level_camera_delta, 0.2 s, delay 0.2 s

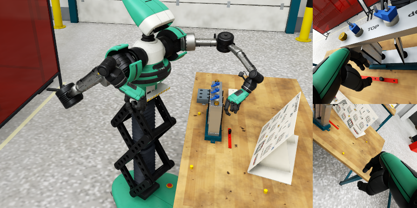R -79 659 1131, -1 100 1, 100 2 -7, 14, tips 15 26 124, 15 67 125, 6 44 74, -10 40 66, -21 39 59. L 401 869 1480, -1 100 1, 94 1 35, 25, tips 15 -27 124, 24 -67 125, 6 -67 126, -10 -40 66, -22 -39 59. Base. Camera 1012, 0 49 87, 100 0 0

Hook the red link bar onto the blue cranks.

R500501500500500500499t500500500i500500500m500499500r500500500l500500500 L499575502500500500500t500500500i500500500r500500500l500500500 B500500500
